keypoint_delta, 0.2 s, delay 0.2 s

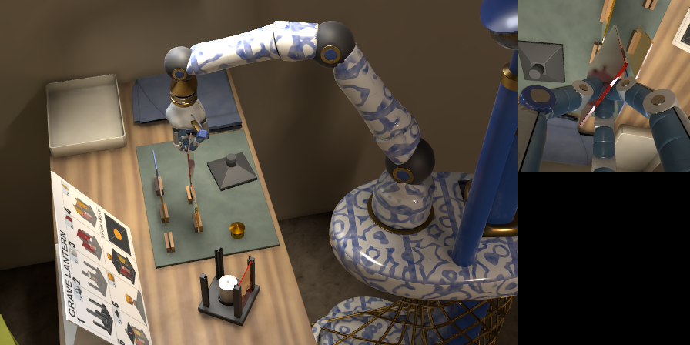R -178 1293 1318, -1 100 2, -100 -1 3, 0, tips 0 -9 146, 4 3 146, -5 3 146. Base. Camera 2384, -1 73 69, 100 1 0

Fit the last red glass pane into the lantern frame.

R522499399546500488459500509t500531477i466479462m534479463 B500500500
